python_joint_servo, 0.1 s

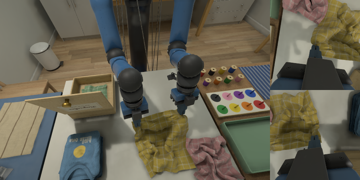R joints -11 30 92 -1 -107 3, 630 -111 99, 25 4 -97, 14 -99 0, 2. L joints -16 27 97 -6 -110 21, 602 91 98, 26 3 -97, 14 -99 0, 2. Torso joints 589. Base. Camera 824 -124 609, -58 4 -81, 12 99 -4
right.servo_j([-0.193, 0.525, 1.607, -0.013, -1.874, 0.050])
right.gripper.move(0.002)
left.servo_j([-0.278, 0.477, 1.687, -0.111, -1.920, 0.370])
left.gripper.move(0.002)
torso.move(0.589)
base.move(0.000, 0.000, 0.000)

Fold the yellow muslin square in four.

right.servo_j([-0.193, 0.521, 1.602, -0.013, -1.865, 0.050])
right.gripper.move(0.005)
left.servo_j([-0.278, 0.472, 1.683, -0.111, -1.911, 0.372])
left.gripper.move(0.000)
torso.move(0.597)
